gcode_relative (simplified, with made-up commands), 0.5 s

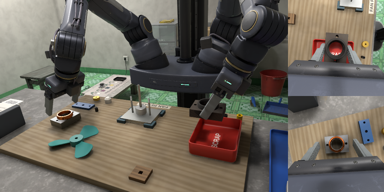R 563 -233 83, -7 -46 -88, -99 15 0, 92. L 508 226 111, 0 -47 -88, -100 0 0, 58. Base. Camera 1042 335 386, -80 -44 -40, -44 89 -9

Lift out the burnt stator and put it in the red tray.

T1 G91 G1 X0.0 Y0.4 Z0.1
T2 G91 G1 X3.9 Y20.4 Z-20.1 A0.0 B0.0 C0.0 S45.4
